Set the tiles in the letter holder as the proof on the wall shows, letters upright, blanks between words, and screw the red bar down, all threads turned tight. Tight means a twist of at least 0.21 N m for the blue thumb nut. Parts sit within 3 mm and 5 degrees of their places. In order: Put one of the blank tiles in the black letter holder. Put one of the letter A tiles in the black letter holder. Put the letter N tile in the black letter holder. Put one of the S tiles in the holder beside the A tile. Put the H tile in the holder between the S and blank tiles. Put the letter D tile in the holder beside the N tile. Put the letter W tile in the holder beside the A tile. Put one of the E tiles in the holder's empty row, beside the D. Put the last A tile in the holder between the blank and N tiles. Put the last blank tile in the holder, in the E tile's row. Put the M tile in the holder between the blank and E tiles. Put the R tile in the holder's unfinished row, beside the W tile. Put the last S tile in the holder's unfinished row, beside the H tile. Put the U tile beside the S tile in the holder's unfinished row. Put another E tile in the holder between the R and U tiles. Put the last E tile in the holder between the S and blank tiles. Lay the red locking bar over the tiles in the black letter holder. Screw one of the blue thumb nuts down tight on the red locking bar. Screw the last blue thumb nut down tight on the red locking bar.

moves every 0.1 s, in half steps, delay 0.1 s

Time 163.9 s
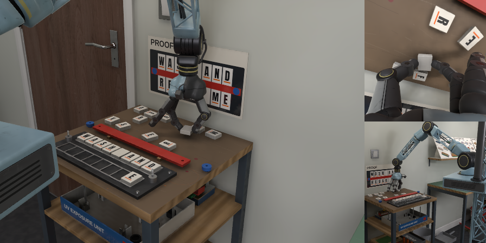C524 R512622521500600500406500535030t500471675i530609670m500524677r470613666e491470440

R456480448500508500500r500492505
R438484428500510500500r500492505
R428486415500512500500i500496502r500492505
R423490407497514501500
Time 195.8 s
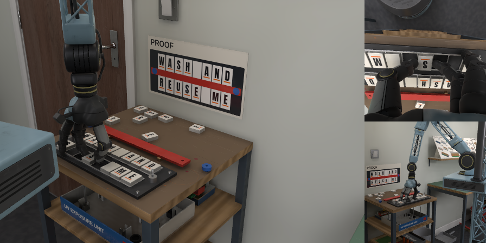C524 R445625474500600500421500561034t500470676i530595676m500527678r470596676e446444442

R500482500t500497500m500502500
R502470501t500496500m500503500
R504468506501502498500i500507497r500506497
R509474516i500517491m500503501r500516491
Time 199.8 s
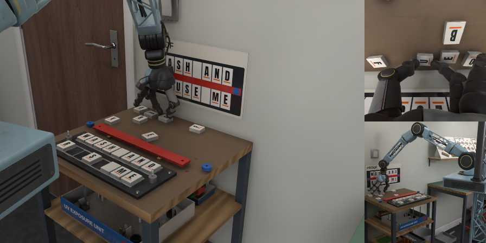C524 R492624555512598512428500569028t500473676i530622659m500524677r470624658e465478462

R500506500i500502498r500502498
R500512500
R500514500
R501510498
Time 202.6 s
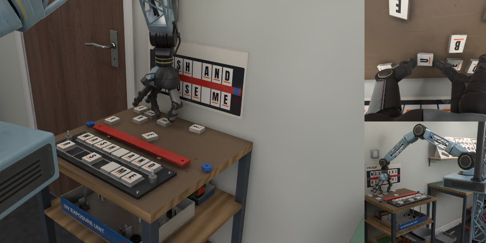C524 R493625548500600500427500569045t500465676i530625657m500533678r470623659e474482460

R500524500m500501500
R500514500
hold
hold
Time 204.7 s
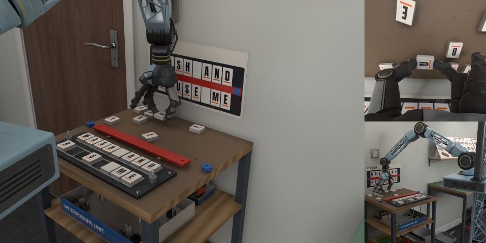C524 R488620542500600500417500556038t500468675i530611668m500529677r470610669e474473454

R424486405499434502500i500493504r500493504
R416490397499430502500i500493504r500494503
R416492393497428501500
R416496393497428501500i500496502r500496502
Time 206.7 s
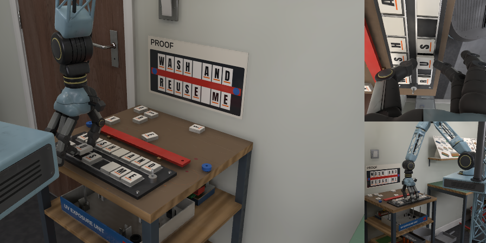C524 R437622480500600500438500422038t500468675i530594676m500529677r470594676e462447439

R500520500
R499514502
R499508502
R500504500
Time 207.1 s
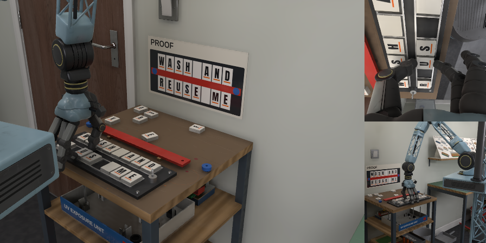C524 R437625481500600500438500421038t500468675i530594676m500529677r470594676e461449441

hold
R500504500
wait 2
R500502500t500507498m500489497
R500500500t500501500m500499500
Rt500499500m500501500
hold
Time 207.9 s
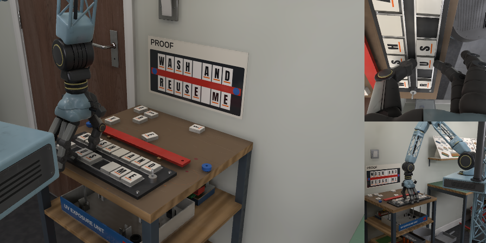C524 R437625481499600500438499421041t500467676i530594676m500531678r470594676e461449441

Rt500499500m500500499
R500494500t500499500i500502499m500501500r500502499
R501482498t500496500i500504498m500503500r500504498
R502470501
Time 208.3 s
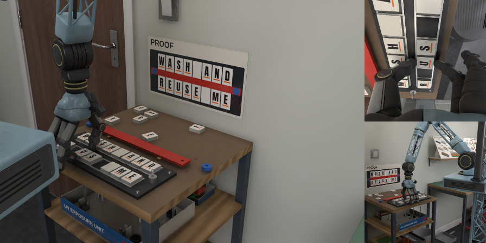C524 R437623480500600500438500421044t500465676i530595675m500532677r470596675e461448440

R504468506500506500500i500514493m500503500r500513494
R509474516500512500500i500519490r500515492
R519482538502524501500i500515491m500501501r500519488
R531486562503538503500i500514490r500515489
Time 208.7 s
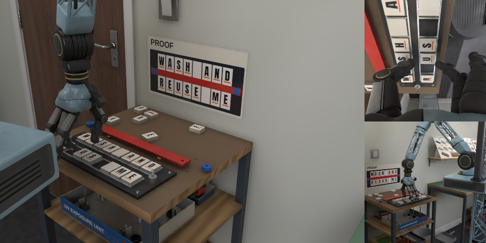C524 R439618485500600501431500428050t500463676i530613666m500535678r470612667e463445436

R541490585505550504500i500510492r500512491
R550494602505556504500i500508494
R554496608507558503500
R555496610508558501500r500501499
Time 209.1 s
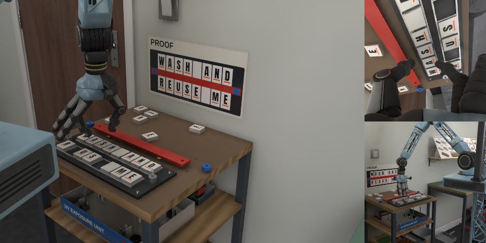C524 R449616505498600504408499460050t500462676i530624658m500535678r470624658e468451439

R554498612508558501500i500501499
R553502614508560501500
R553506614509560499500
R552508611510558497500
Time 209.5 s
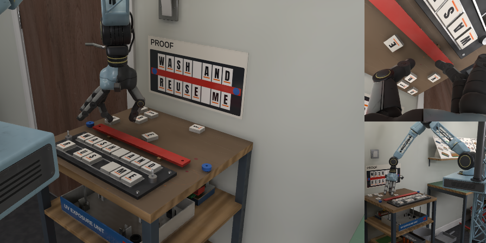C524 R461616529500600509400499504050t500462676i530623659m500535678r470624657e468459447

R552510611508558497500
R554512612508558497500
R550514606509556495500
R543514597509552495500
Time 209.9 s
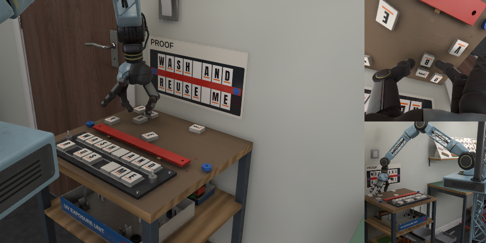C524 R473619552506599512411500546050t500462676i530623659m500535678r470624657e462471459

R534512576507542494500
R526512554506528496500
R515510528503514497500
R506506511
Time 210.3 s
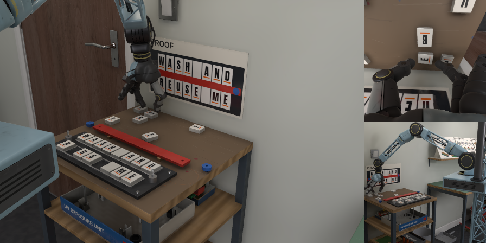C524 R479622564510599512424500565050t500462676i530623659m500535678r470624657e458481466

hold
R500500500
hold
hold
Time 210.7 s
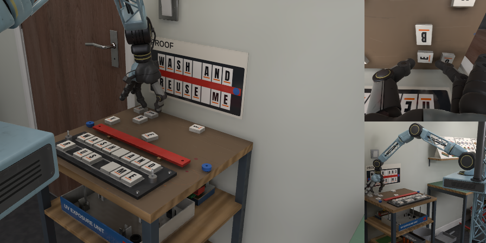C524 R479622565511599513424500565050t500462676i530623659m500535678r470624657e458481466

R500502500t500503500m500496500
Rt500507500m500494500
R500504500t500510500
R500506500t500505500m500494500
R500508500t500505500m500495500
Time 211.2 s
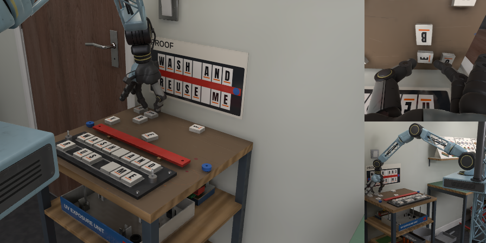C524 R479623565511599513424500565037t500469676i530623659m500530678r470624657e458481466

R500506500t500503499i500501499m500494498r500499501
R501504498t500501500i500502498m500498500r500501500
R501502498t500502499m500496499r500499500
R501502498500502500500t500506498i500499500m500490497r500497503
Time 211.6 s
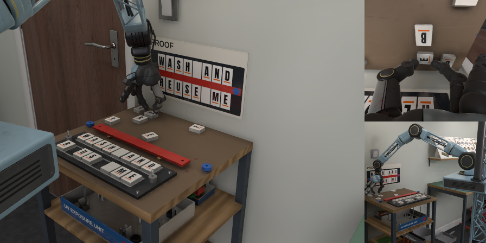C524 R479624565511599513424500565030t500472675i530622659m500525678r470625657e458482467

Rt500501500i500502498m500499500r500500499
Rt500499501i500505496m500504501r500505496
R500500500i500503497m500506502
Ri500504496
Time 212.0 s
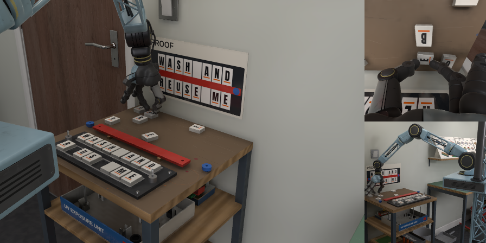C524 R479624564511599513424500565026t500474675i530623659m500523677r470622660e458482467

R500506500i500502498r500503497
R500512500
R500514500
R500508500r500503497
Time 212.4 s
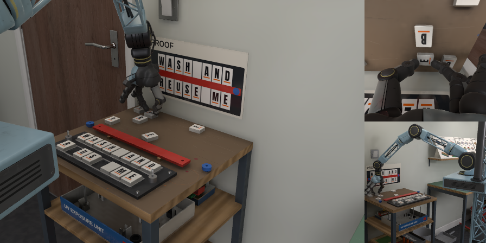C524 R479626565511599513424500565028t500473676i530625657m500524678r470622659e458483467

R506506496
R512506492
R516506487m500501501
R514506486
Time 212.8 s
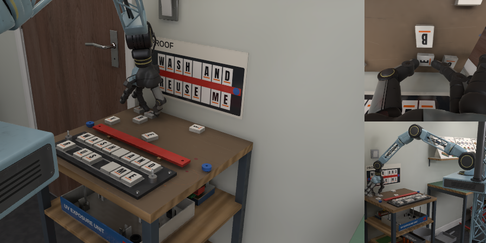C524 R480626564511599513424500565029t500473676i530625657m500525677r470622659e459483467

R507498492
R504490495m500500501
R503484499
R502480501
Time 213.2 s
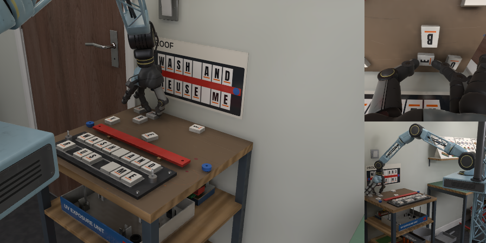C524 R482625562511599513424500565030t500473676i530625657m500526678r470622659e460481465

R499486502
hold
R500500500500498500500
hold
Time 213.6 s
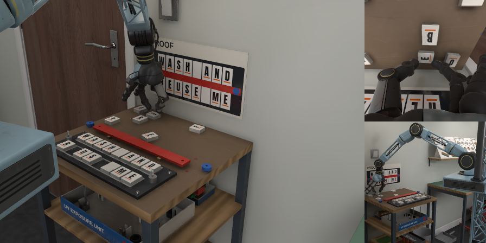C524 R482623563511599513424500565030t500473676i530625657m500526679r470622659e460480465

hold
hold
R500502500t500496500m500503499
R500504500t500493500m500506499
R498506499t500492500m500508500
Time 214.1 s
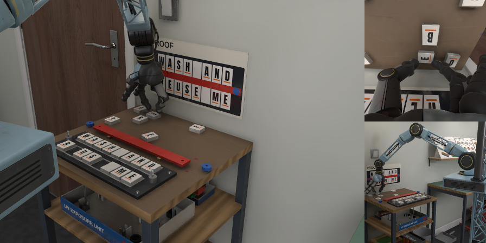C524 R482623563511599513424500565033t500471676i530625657m500527678r470622659e460480465

R497508501t500494500
R499516502
R500524500
R501524498
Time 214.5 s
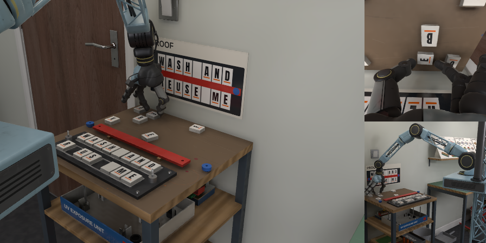C524 R482626563511599513424500565046t500464676i530625657m500533678r470622659e460482466

R498514499
R500506500
hold
hold
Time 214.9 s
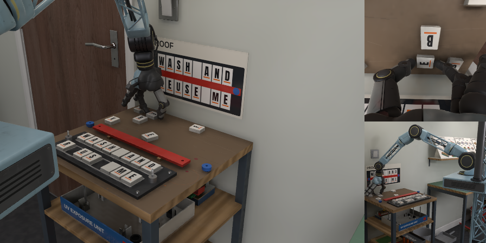C524 R482628563511599513424500565046t500464676i530625657m500533678r470622659e460483467

R500502500t500503500m500497500r500502498
Rt500505500m500495500
hold
Rt500502499m500496499
Rt500507498i500495504m500488497r500500499
R501498498t500512497i500493506m500480494r500497503
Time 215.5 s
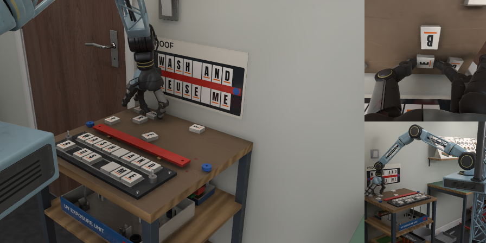C524 R482628563511599513424500565041t500467676i530625657m500531678r470621660e460484467

R500484500t500514496i500493506m500479493r500494505
R498468499t500515496i500492506m500479493r500493505
R494464493500496500500t500515496i500492506r500493505
R490470483500488500500i500492505r500495504
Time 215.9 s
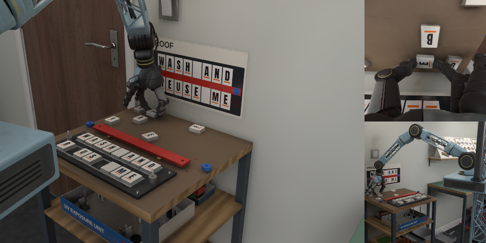C524 R481624562511599513423500564038t500468675i530615665m500529677r470613667e460480465

R477476465500474500500i500492505r500494504
R465482443500462500500t500513496i500492505m500481494r500496503
R450484422500452500500t500515496i500492505m500479494r500499501
R440488407497444501500i500492505
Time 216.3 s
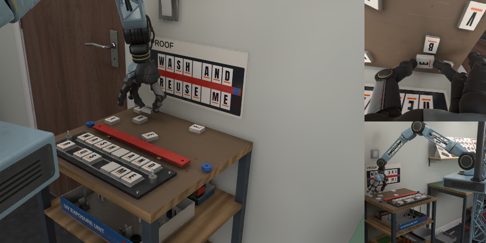C524 R475619554508598516411500546038t500468675i530605671m500529677r470605672e462469458

R435490399497440501500i500492504
R433492398499440502500m500479493
R431494397499440502500
R434496396497440501500t500514496i500497501m500480493
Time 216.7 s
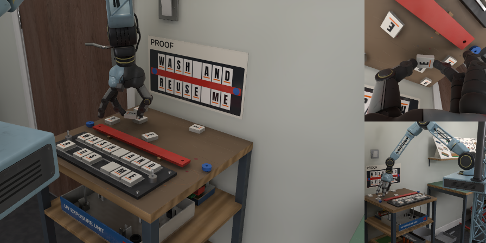C524 R461617533501598518400500504038t500468675i530597676m500529678r470608670e465457447

R434500396497440501500
R433504398497440501500
R433506398497440501500
R433508398497440501500
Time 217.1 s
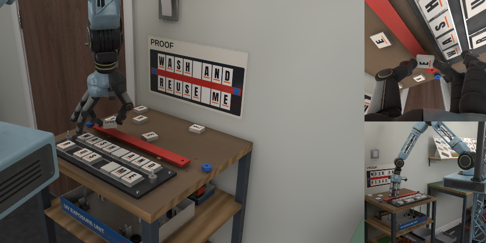C524 R446617511494598517408501460038t500468675i530594676m500529678r470608670e467450439

R437508404497442501500
R444510415497448501500
R455512435497458501500
R467510452497470501500
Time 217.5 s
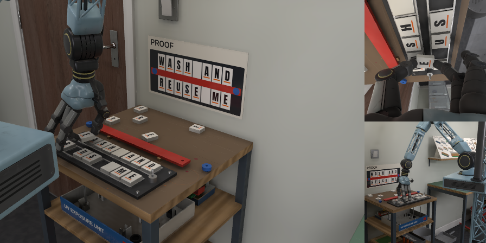C524 R433619491488598513431501427038t500468675i530594676m500529678r470608670e467447436

R483508474499484502500
R493506491
Rt500512497m500483495
R500502500t500507498m500489497r500499500
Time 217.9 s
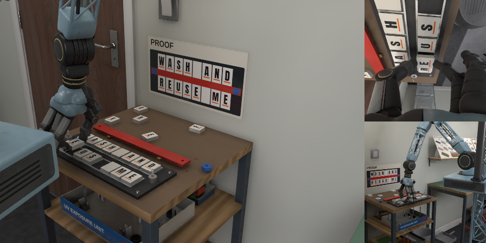C524 R430620487486598511439501421038t500468675i530594676m500529678r470608670e466447437

Rt500506499m500491498
Rr500498501
Rr500495503
Rr500494503
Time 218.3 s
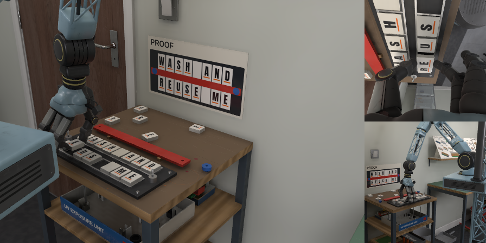C524 R430621487486598511439500421039t500467676i530594676m500530678r470606671e467448437

hold
R500504500
R498512499m500491498r500496502
R498518499
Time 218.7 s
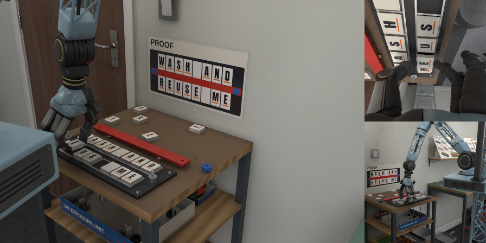C524 R430621487486598511439500421039t500467676i530594676m500530678r470600674e466448438

R500520500
R500514500
R500508500
R500504500
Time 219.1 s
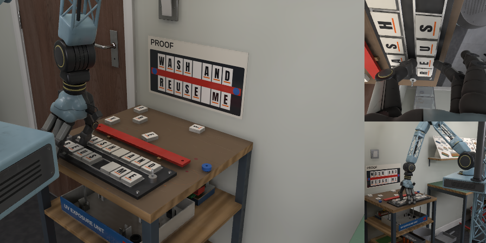C524 R430625487486598511439500421039t500468676i530594676m500530678r470597676e465450440

hold
Rt500508498m500489497r500498500
Rt500509498m500487497
Rt500510497m500485496
Rt500512496m500483495
Rt500509497m500487496
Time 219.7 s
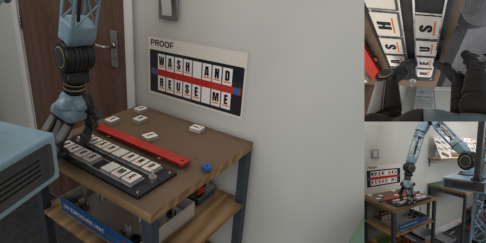C524 R430625487486598511439500421038t500468675i530594676m500530678r470595676e465450441

Rt500503499m500495499
R500500500t500499500m500501500
hold
Rt500499500m500501500
R500498500t500498500
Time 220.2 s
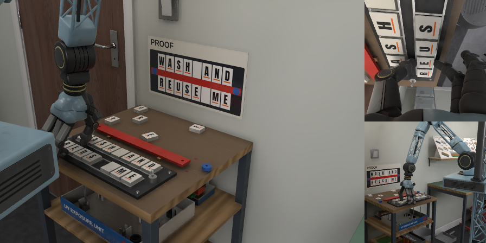C524 R430625487486598511439500421042t500467676i530594676m500532678r470595676e464450441

R500494500t500496500m500502500
R500482500t500495500m500504500
R502470501t500497500i500509496r500508496
R509466504498502499500i500517491r500516492
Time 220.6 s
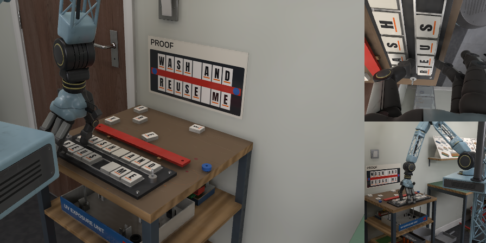C524 R430621487486598511439500421049t500463676i530596676m500535678r470597675e466448438

R522470511498504499500i500517490r500517491
R546478529497508497500i500516489r500519487
R570486545496512494500i500514490r500514490
R590492560494514493500i500510492r500510492
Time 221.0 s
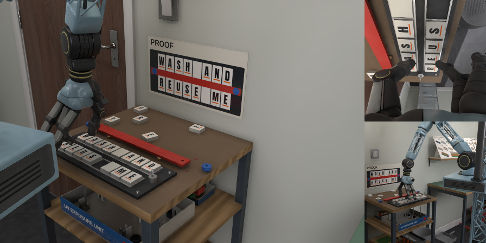C524 R439616492489599509435500424050t500462676i530618662m500536678r470619661e474448433

R602496567492516493500i500506495
R609502572492518493500i500503497r500502498
R609508572493518491500
R605514570493518491500r500501499
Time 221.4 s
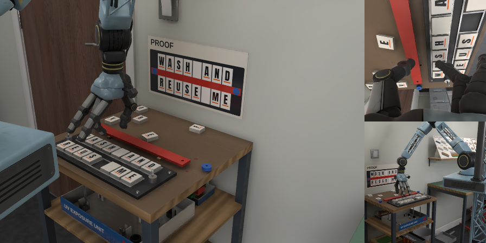C524 R462616507495600504426499433050t500462676i530624657m500536678r470624658e485457434

R599518565495516491500
R582520552496514494500i500501500
R560520539498510495500
R534516522
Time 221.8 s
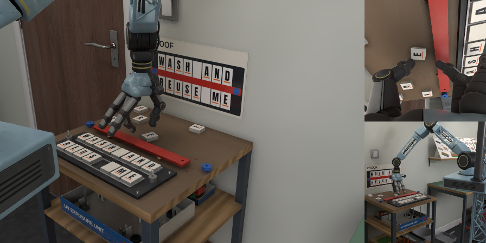C524 R480621518499600500419499441050t500462676i530625656m500536678r470624657e490467439

R513512510
R502506501501500498500
R500502500
hold
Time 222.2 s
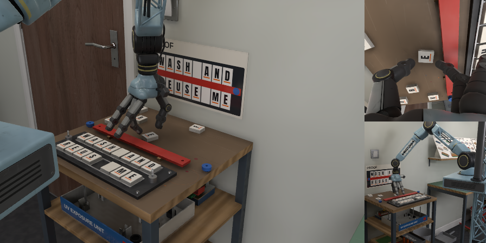C524 R482622519500600500419500441050t500462676i530625657m500536678r470624657e490468440

hold
hold
R499504502500514500500t500501500m500498500
R501510503500524500500t500504500i500498502m500493499r500498502
R499520502500518500500t500501500i500499500m500499500r500501500
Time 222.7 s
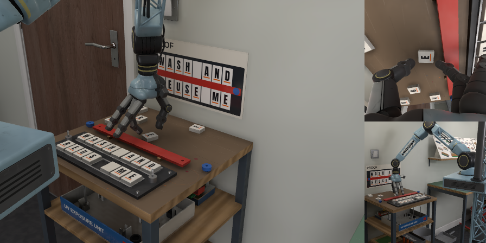C524 R482623519500600500416500446049t500463676i530625657m500535678r470624657e490468440

R500528500500508500500
R501524498i500502498
R500512500
R498504499i500505496
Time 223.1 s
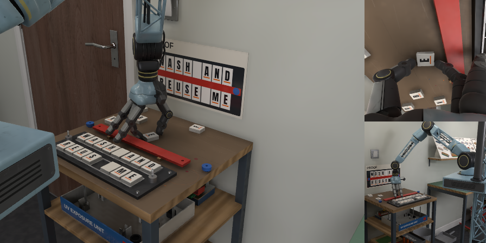C524 R482628519500600500412500452047t500464676i530622660m500534678r470624658e489471443

Ri500504496
Ri500502498
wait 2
R500502500t500503500m500497500
Rt500504500m500496500
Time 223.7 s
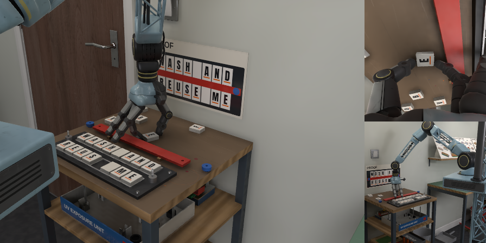C524 R482628519500600500413500452047t500464676i530625656m500534678r470624658e489471443

Rt500504500
Rt500504500m500496500
Rt500502500i500499501
R502498501t500507498i500494505m500488497r500497502
R502484501t500512496i500493506m500480494r500493506
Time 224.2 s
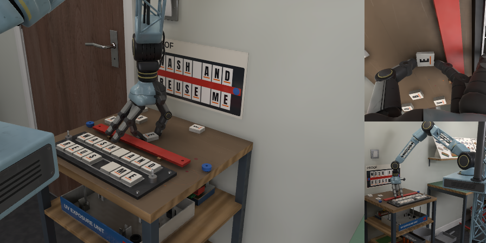C524 R482628519500600500413500452040t500467676i530623658m500531678r470623659e489471443

R499468497t500514496i500493506m500479493r500491507
R494460489500498500500t500515496i500492506m500478493r500493505
R489464480500496500500i500492506m500479494r500495504
R476474458500492500500t500514496i500492506r500498501
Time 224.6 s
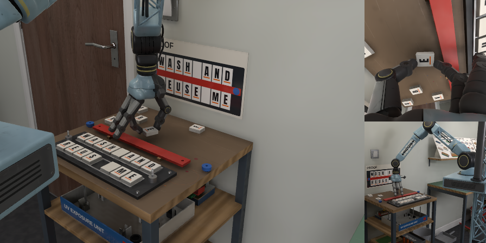C524 R480621517500600500413500450038t500469675i530614666m500530677r470608670e488465439

R460480432500488500500i500492505
R446482409500484500500i500492505r500499500
R439486400500482500500i500494504r500495503
R437492395497480501500i500494503r500494504
